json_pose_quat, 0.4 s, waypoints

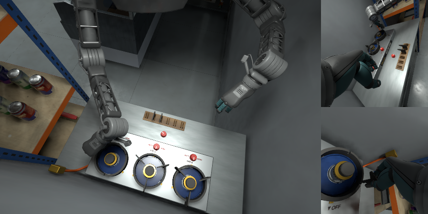R 588 -285 176, -29 -28 -92, 66 -75 2, 0, tips 14 40 123, 21 54 125, 6 53 125, -10 43 56. L 486 286 313, 3 7 -100, -52 85 5, 36, tips 15 -22 124, 24 -72 126, 7 -72 126, -10 -40 66. Base. Camera 744 -35 917, -41 7 -91, 8 100 4
{"right": {"position": [0.588, -0.285, 0.176], "rotation": [0.083, 0.917, 0.341, -0.188], "gripper": 0.000, "thumb": [0.014, 0.040, 0.123], "index": [0.021, 0.054, 0.125], "middle": [0.006, 0.053, 0.125], "ring": [-0.010, 0.043, 0.056]}, "left": {"position": [0.486, 0.286, 0.313], "rotation": [0.024, -0.268, 0.963, 0.032], "gripper": 0.036, "thumb": [0.015, -0.022, 0.124], "index": [0.024, -0.072, 0.126], "middle": [0.007, -0.072, 0.126], "ring": [-0.010, -0.040, 0.066]}, "base": [0.000, 0.000, 0.000]}

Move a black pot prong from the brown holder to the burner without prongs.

{"right": {"position": [0.589, -0.280, 0.174], "rotation": [0.101, 0.909, 0.359, -0.187], "thumb": [0.016, 0.075, 0.104], "index": [0.019, 0.034, 0.115], "middle": [0.004, 0.034, 0.113]}, "left": {"gripper": 0.035, "thumb": [0.015, -0.021, 0.124], "ring": [-0.010, -0.041, 0.066]}}
